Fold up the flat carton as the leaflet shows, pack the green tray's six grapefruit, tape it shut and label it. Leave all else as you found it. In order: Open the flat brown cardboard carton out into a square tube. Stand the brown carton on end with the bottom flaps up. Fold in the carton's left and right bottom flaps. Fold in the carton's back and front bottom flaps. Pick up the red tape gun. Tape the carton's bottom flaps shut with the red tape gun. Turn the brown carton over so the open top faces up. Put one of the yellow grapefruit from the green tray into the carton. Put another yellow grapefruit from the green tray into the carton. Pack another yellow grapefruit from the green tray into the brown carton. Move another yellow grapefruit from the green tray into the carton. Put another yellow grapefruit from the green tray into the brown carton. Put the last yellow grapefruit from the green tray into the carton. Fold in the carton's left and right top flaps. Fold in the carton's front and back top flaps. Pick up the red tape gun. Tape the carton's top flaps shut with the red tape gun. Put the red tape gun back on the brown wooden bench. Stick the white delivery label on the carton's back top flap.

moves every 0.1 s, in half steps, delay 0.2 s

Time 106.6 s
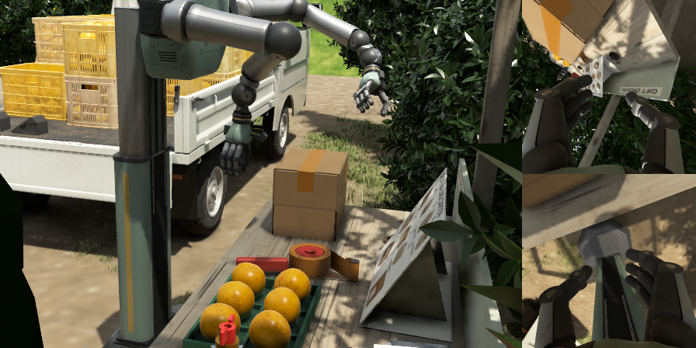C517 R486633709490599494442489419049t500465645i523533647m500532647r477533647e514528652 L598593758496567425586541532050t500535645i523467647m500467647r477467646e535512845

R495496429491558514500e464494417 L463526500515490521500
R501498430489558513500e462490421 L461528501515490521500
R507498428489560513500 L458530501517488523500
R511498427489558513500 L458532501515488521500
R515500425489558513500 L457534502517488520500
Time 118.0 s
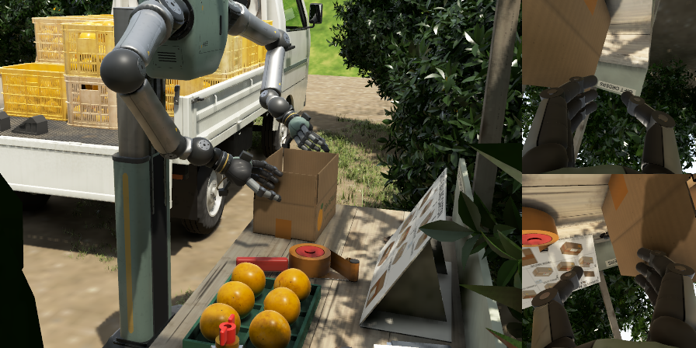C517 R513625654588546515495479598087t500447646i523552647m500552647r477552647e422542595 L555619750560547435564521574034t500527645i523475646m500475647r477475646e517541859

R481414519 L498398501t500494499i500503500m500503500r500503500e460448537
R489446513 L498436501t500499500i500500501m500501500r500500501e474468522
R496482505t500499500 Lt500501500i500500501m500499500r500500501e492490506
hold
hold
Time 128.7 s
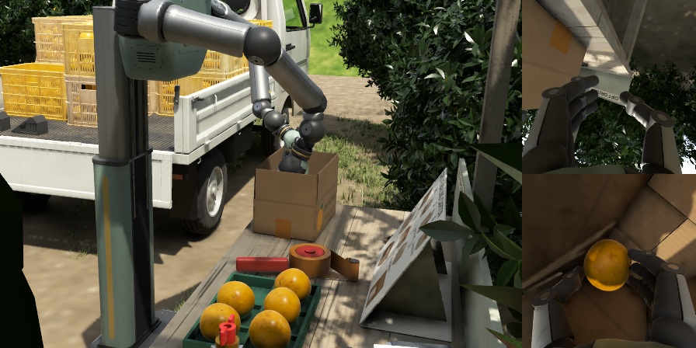C517 R518651684461592501586536537068t500456645i523535646m500541647r477534646e501536648 L552642774560546435564521574032t500525644i523477646m500476647r477476646e497541852

R497514500
hold
hold
hold
hold
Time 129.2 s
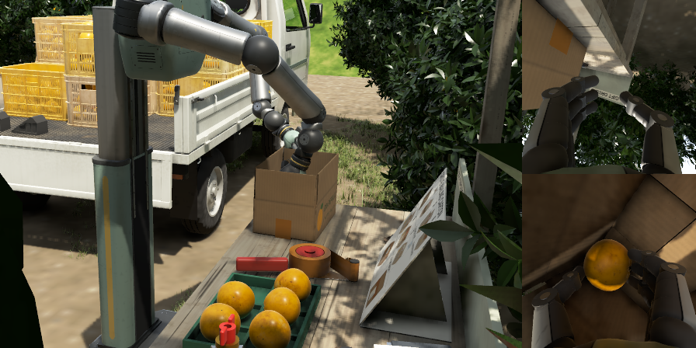C517 R518656684461592501586536537068t500456645i523535646m500541647r477534646e500539649 L552642774560546435564521574032t500525644i523477646m500476647r477476646e497541852

hold
R496496498
hold
hold
Rt500521497i500490499m500483497r500492499
Rt500510499i500495499m500492499r500496499
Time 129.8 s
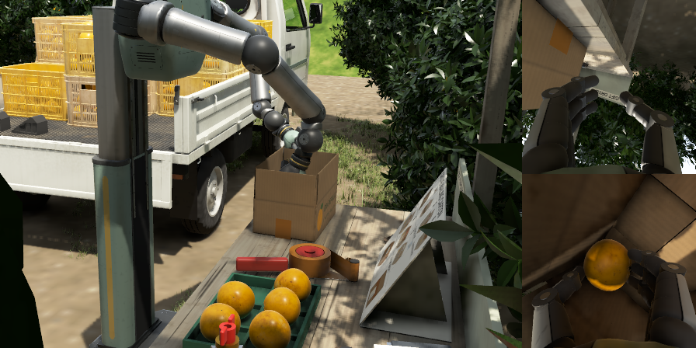C517 R517656684461592501586535537068t500455645i523535646m500541647r477535646e500539649 L552642773560546435564521574032t500525644i523477646m500476647r477476646e497541852

R499496498t500499500i500501500m500500501r500500501
R499494498m500501500r500501500
R499488498
R507462502t500499500i500501500m500501500r500501500
R516430505t500498500i500504500m500502500r500504500
R523402508t500495500i500510500m500506500r500511500
R523390511t500492500i500513500m500509499r500514500
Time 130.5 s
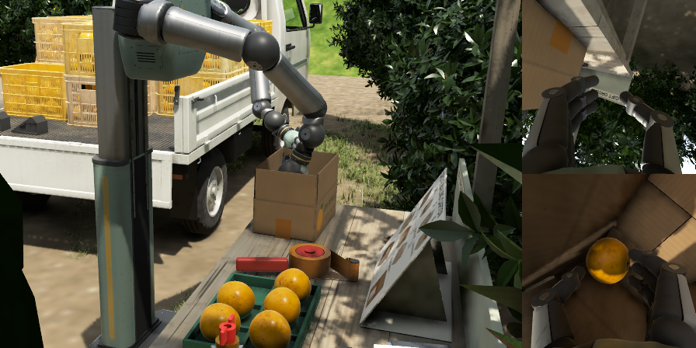C517 R520647685462592501586535537072t500454645i523537646m500543647r477537647e501533647 L552642773560546435564521574032t500525644i523477646m500476647r477476646e497541852

R519388509t500490500i500513500m500511499r500514500
R515388507t500491500i500510500r500510500e504420502
R512390506t500495500m500504500r500506500e501414504
R508398504500496500500t500499500e497416512
R504422495504474499500e495422521
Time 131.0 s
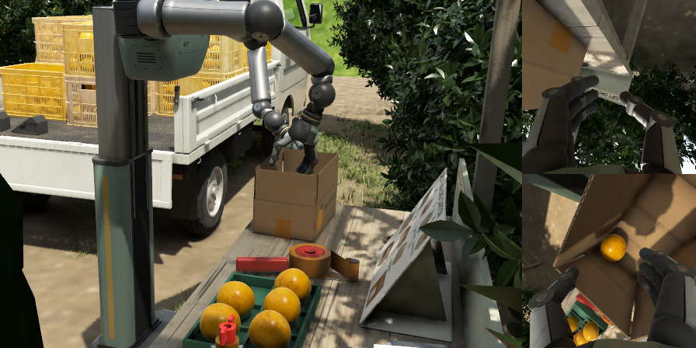C517 R525617687462592501586535537094t500443645i523554647m500554646r477554647e502512645 L552642773560546435564521574032t500525644i523477646m500476647r477476646e497541852

R497456480510452500500i500501500e494442519
R495474456512440499500e491458501
R496484436513438498500e487470479
R496492416513438498500
R495498402512438496500
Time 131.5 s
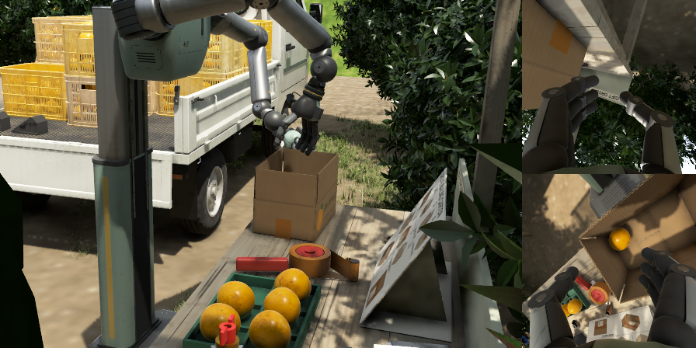C517 R526604679465593494563529572093t500444645i523555647m500555646r477555647e499496645 L552642774560546435564521574032t500525644i523477646m500476647r477476646e497541852

R494506390512438496500e476490441
R493512386510442497500e472500431
R493518379510442497500e469514424
R495520378510444497500e463524418
R492524377510446497500e461528422
